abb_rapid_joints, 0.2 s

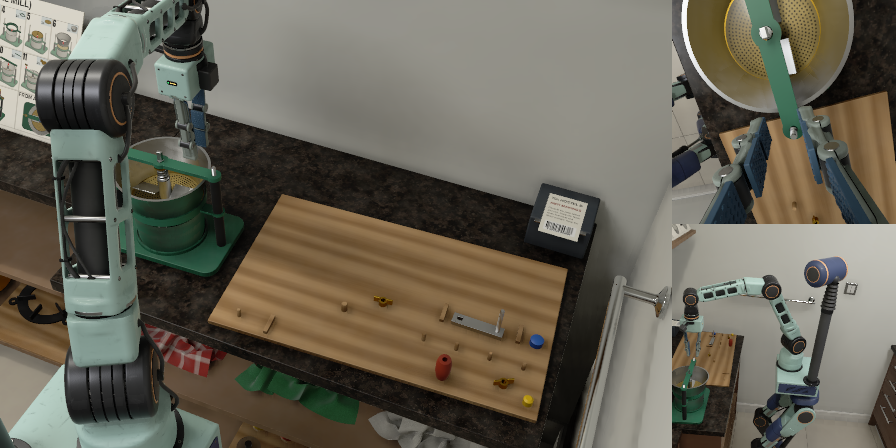R joints -30 24 -16 82 7 76 -79, 520 158 1086, -2 -1 -100, 100 4 -2, 29. Torso joints 337. Base. Camera -432 -477 2013, 66 25 -71, 38 -92 2
MoveAbsJ [-29.7,24.5,-16.4,81.8,6.5,76.1,-79.3], vmax, fine, tool0;
g_MoveTo 28.7;
Set_torso [337.0];
Set_base [0.0,0.0,0.0];

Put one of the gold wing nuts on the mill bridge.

MoveAbsJ [-25.4,22.9,-16.9,87.1,6.4,72.5,-84.7], vmax, fine, tool0;
Set_base [0.0,-0.1,0.0];
